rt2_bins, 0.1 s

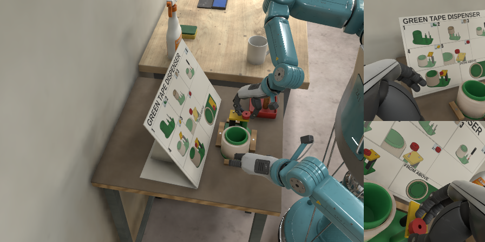R 459 -95 109, 1 0 -100, 82 -57 1, 26, tips 15 25 124, 25 66 125, 6 67 125. L 474 163 177, -12 -60 -79, -98 20 0, 84, tips 15 3 124, 21 -96 125, 4 -96 125. Base. Camera 653 776 989, 2 -69 -72, -100 0 -3

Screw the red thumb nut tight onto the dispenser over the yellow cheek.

0 128 128 128 128 129 167 159 128 127 128 128 130 128 128 130 128 128 128 128 128 128 128 30 128 128 128 128 128 128 128 128 128 128 128 128
